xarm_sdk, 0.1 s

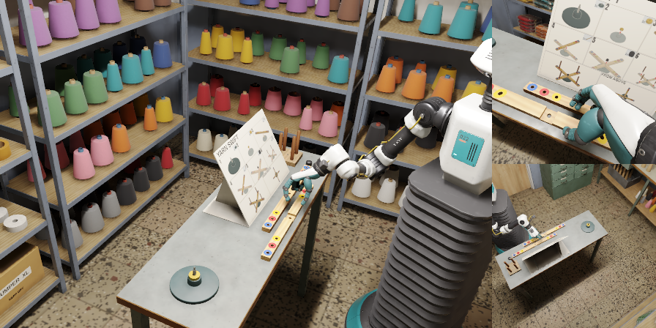R 453 -393 56, 34 16 -93, 42 -91 0, 43, tips 15 18 124, 24 76 125, 7 76 125, -10 40 66, -21 39 60. Base. Camera 1523 491 1044, -57 -63 -52, -76 65 6
arm.set_servo_cartesian([452.5, -393.1, 56.2, -179.7, -22.0, 25.0])
arm.set_gripper_position(383)
arm.move_thumb(15.0, 17.7, 124.4)
arm.move_index(23.5, 75.7, 125.3)
arm.move_middle(6.7, 76.2, 125.0)
arm.move_ring(-9.7, 40.4, 66.5)
arm.move_little(-21.3, 39.2, 59.8)
base.move(0.0, 0.0, 0.0)

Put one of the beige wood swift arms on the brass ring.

arm.set_servo_cartesian([460.8, -386.3, 47.8, -179.7, -22.0, 25.0])
arm.set_gripper_position(384)
arm.move_thumb(15.1, 18.2, 124.6)
arm.move_index(23.5, 75.8, 125.3)
arm.move_middle(6.8, 76.3, 124.9)
arm.move_little(-21.7, 39.6, 59.1)
base.move(0.2, 0.0, 0.0)
